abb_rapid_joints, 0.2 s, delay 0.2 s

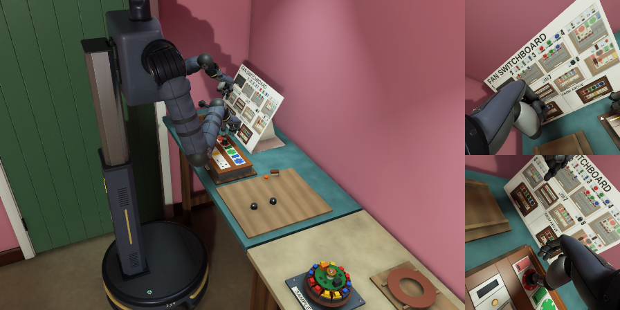R joints 12 13 -54 103 1 -66 28, 403 34 881, -1 0 -100, 86 51 -1, 36, tips 14 20 125, 24 72 126, 6 71 125, -10 40 66, -21 39 59. L joints 7 28 -25 123 6 -86 40, 463 197 988, 0 0 -100, -99 -11 0, 0, tips 21 -44 80, 18 -46 124, 6 -44 75, -10 -40 66, -22 -39 60. Torso joints 861. Base. Camera -242 -1384 1853, 35 74 -57, 91 -41 3
T_ROB_R: MoveAbsJ [11.6,13.1,-53.9,103.3,1.2,-66.2,27.5], vmax, fine, tool0;
T_ROB_R: g_MoveTo 36.3;
T_ROB_R: Set_thumb [13.8,19.9,124.8];
T_ROB_R: Set_index [23.6,71.7,125.7];
T_ROB_R: Set_middle [5.8,70.8,125.3];
T_ROB_R: Set_ring [-9.7,40.3,65.8];
T_ROB_R: Set_little [-21.4,38.8,59.4];
T_ROB_L: MoveAbsJ [7.1,28.0,-24.6,123.0,6.5,-86.1,40.0], vmax, fine, tool0;
T_ROB_L: g_MoveTo 0.0;
T_ROB_L: Set_thumb [21.1,-44.0,80.5];
T_ROB_L: Set_index [17.9,-46.3,124.0];
T_ROB_L: Set_middle [5.9,-43.6,74.7];
T_ROB_L: Set_ring [-9.9,-40.0,66.1];
T_ROB_L: Set_little [-22.4,-38.9,59.8];
Set_torso [860.9];
Set_base [0.0,0.0,0.0];

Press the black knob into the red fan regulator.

T_ROB_R: MoveAbsJ [11.6,14.6,-53.8,108.0,0.9,-69.6,28.9], vmax, fine, tool0;
T_ROB_R: g_MoveTo 32.5;
T_ROB_R: Set_thumb [16.8,23.9,124.7];
T_ROB_R: Set_index [23.6,72.7,125.7];
T_ROB_R: Set_middle [5.8,72.8,125.3];
T_ROB_R: Set_ring [-9.8,40.2,65.9];
T_ROB_R: Set_little [-21.4,39.3,59.0];
T_ROB_L: MoveAbsJ [7.2,28.1,-24.5,123.5,6.5,-86.6,40.1], vmax, fine, tool0;
T_ROB_L: Set_thumb [21.9,-45.2,80.8];
T_ROB_L: Set_index [17.3,-48.4,124.8];
T_ROB_L: Set_middle [5.9,-43.3,74.6];
T_ROB_L: Set_ring [-10.1,-40.0,65.7];
T_ROB_L: Set_little [-22.4,-39.0,59.6];
Set_torso [859.3];
